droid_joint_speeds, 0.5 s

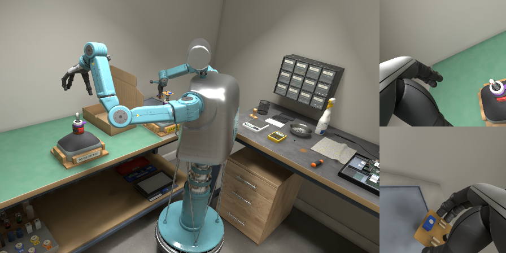R joints 103 67 -121 84 54 -68 104, 509 -569 86, 1 -1 -100, 32 -95 1, 52, tips 16 13 124, 24 80 126, 6 80 125. L joints 86 41 -22 90 51 -115 19, 552 352 420, 0 0 -100, -100 0 0, 96, tips 15 12 123, 21 -106 124, 4 -106 125. Torso joints 293. Base. Camera -203 1334 909, 20 -86 -47, -95 -29 12

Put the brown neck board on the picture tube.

[0.54, 0.28, 0.15, 0.40, 0.14, -0.15, -0.92, 0.61, 0.000, 0.000, 0.000, 0.000, 0.000, 0.000, 0.000, 0.000, 0.000, 0.00, 0.00, 0.00, 0.00, 0.00, 0.00, 0.00, 0.00, 0.000, 0.000, 0.000, 0.000, 0.000, 0.000, 0.000, 0.000, 0.000, 0.000, 0.000, 0.000, 0.000]
